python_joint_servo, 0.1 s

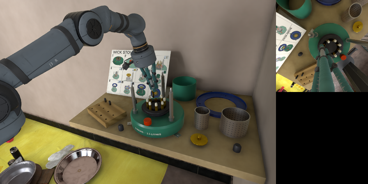R joints -2 10 65 40 -28 74 -19, 777 -110 162, 19 -14 -97, -13 -98 12, 14. Torso joints 812. Base. Camera 119 -401 523, 77 45 -46, 45 -89 -11
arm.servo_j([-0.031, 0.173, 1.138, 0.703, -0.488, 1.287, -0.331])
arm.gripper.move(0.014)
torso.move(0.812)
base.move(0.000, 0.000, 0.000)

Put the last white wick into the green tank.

arm.servo_j([-0.011, 0.170, 1.151, 0.683, -0.488, 1.294, -0.344])
arm.gripper.move(0.008)
